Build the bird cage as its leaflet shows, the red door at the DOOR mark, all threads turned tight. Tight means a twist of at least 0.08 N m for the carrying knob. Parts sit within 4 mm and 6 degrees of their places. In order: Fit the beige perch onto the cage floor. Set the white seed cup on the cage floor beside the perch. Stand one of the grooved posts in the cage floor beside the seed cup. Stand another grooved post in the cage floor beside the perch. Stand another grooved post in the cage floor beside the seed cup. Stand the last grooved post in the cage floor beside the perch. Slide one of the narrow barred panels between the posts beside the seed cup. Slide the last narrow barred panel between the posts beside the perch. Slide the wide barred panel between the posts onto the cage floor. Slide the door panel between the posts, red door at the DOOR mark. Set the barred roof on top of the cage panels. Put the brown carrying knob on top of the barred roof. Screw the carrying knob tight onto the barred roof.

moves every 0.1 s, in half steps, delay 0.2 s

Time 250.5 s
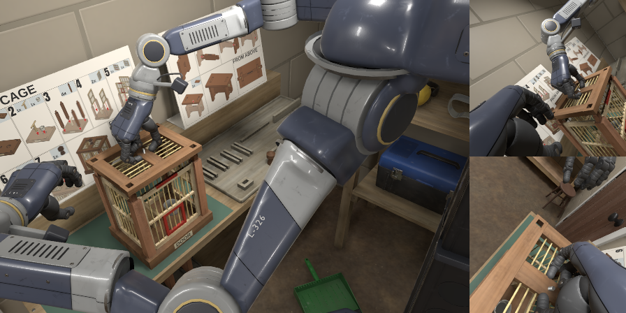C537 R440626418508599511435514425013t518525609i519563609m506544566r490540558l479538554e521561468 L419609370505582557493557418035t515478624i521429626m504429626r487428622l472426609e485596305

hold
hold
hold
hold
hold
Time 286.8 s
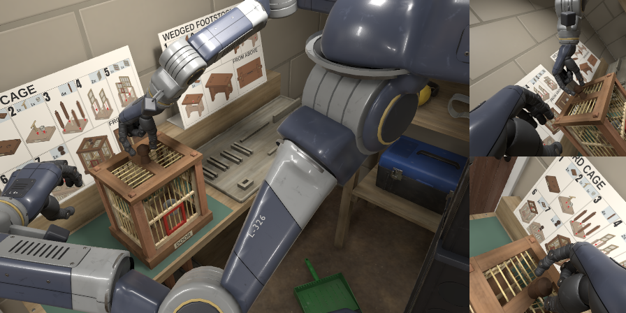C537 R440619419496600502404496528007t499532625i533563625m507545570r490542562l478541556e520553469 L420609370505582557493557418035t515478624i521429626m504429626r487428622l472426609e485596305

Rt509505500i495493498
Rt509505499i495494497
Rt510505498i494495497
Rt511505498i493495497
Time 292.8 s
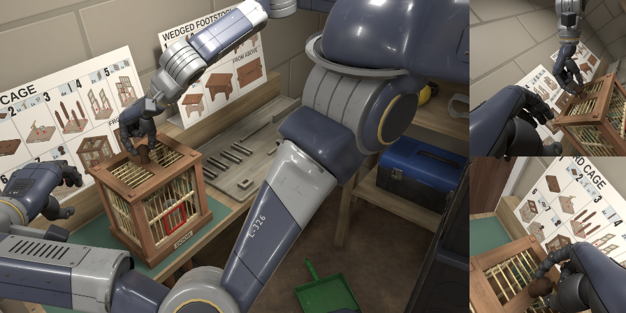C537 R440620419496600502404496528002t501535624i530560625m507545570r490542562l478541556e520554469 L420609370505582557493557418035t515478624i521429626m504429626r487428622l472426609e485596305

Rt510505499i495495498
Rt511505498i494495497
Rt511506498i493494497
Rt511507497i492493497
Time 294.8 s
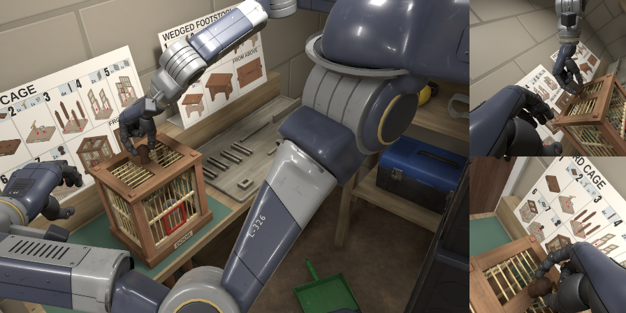C537 R440620419496600502404496528002t501535624i530559625m507545570r490542562l478541556e520554469 L420609370505582557493557418035t515478624i521429626m504429626r487428622l472426609e485596305

Rt510505498i494495497
Rt511506498i493494497
Rt511507497i492494497
Rt511508497i492493497
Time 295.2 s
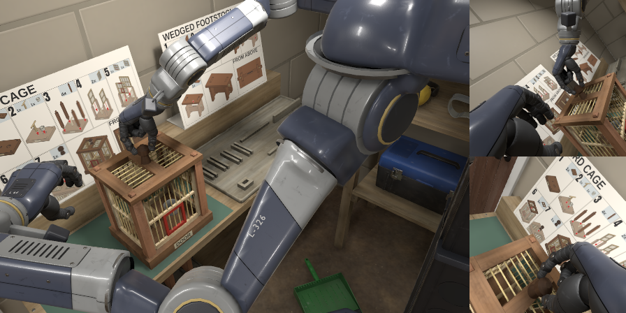C537 R440620419496600502404496528007t505532624i526563625m507545570r490542562l478541556e520554469 L420609370505582557493557418035t515478624i521429626m504429626r487428622l472426609e485596305

Rt511509497i494492497
Rt509510497
Rt504500500i498501500
Rt502497500i499503500
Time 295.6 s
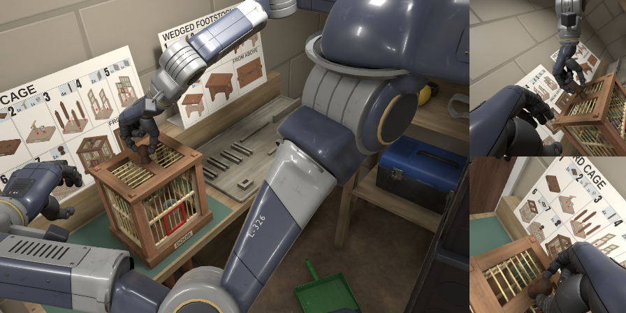C537 R440620419496600502404496528012t515529624i516566625m507545570r490542562l478541556e520554469 L420609370505582557493557418035t515478624i521429626m504429626r487428622l472426609e485596305

Rt501496500i499504500
Rt497496500i502503500
Rt489499500i509500500
Rt483504500i514496500
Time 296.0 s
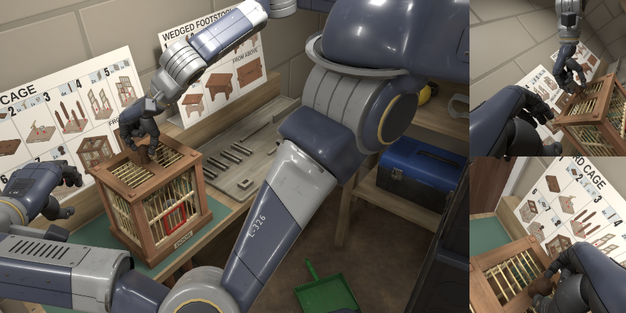C537 R440620419496600502404496528017t518526624i515570625m507545570r490542562l478541556e520554469 L420609370505582557493557418035t515478624i521429626m504429626r487428622l472426609e485596305

Rt484508500i515493500
Rt491509500i508492500
Rt501510499i501491499
Rt507511499i495489498
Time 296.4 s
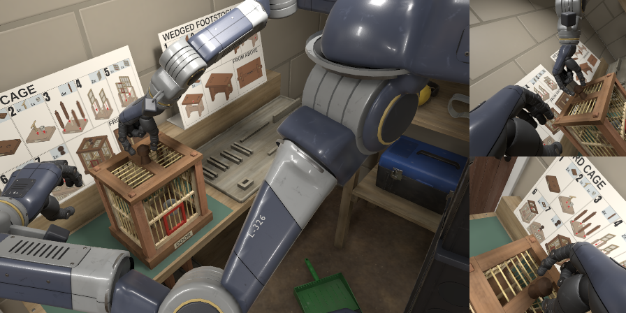C537 R440620419496600502404496528011t500529625i531566625m507545570r490542562l478541556e520554469 L420609370505582557493557418035t515478624i521429626m504429626r487428622l472426609e485596305

Rt508510499i494490498
Rt508505500i495493498
Rt509505499i495494497
Rt510505498i494495497
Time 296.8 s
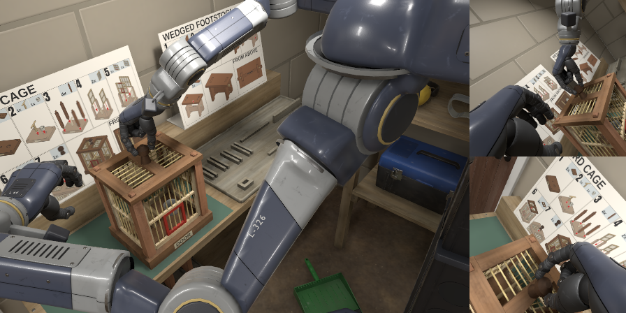C537 R440620419496600502404496528002t501535624i530560625m507545570r490542562l478541556e520554469 L420609370505582557493557418035t515478624i521429626m504429626r487428622l472426609e485596305

Rt511505498i493495497
Rt511506498i492494498
Rt512507498i493493498
Rt511509497i493492497
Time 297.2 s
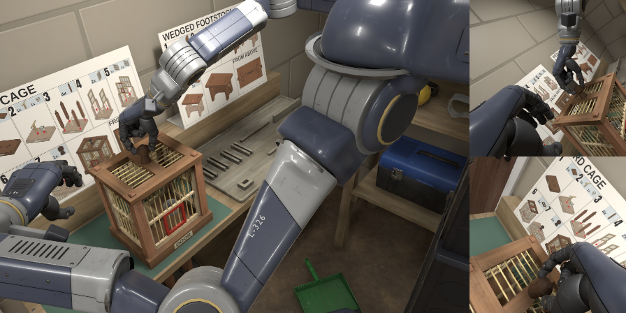C537 R440620419496600502404496528008t506531624i525564625m507545570r490542562l478541556e520554469 L420609370505582557493557418035t515478624i521429626m504429626r487428622l472426609e485596305

Rt509510497i495491497
Rt507511497
Rt503498500i499502500
Rt501495500i499505500
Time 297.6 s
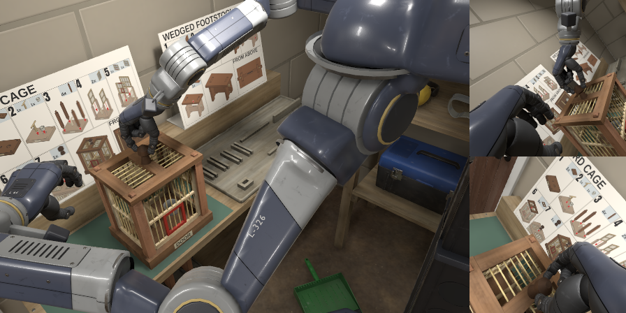C537 R440620419496600502404496528012t516529624i515566625m507545570r490542562l478541556e520554469 L420609370505582557493557418035t515478624i521429626m504429626r487428622l472426609e485596305

Rt499496500i501504500
Rt492498500i507502500
Rt485503500i513497500
Rt483507500i516493500
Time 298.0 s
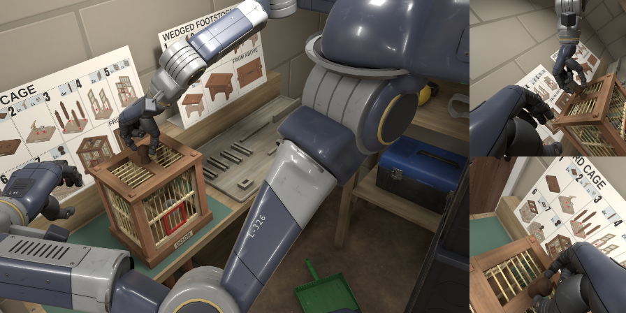C537 R440620419496600502404496528018t517525624i515570625m507545570r490542562l478541556e520554469 L420609370505582557493557418035t515478624i521429626m504429626r487428622l472426609e485596305

Rt488508500i511492500
Rt497509499i503492499
Rt505510499i496490498
Rt508511499i494490498
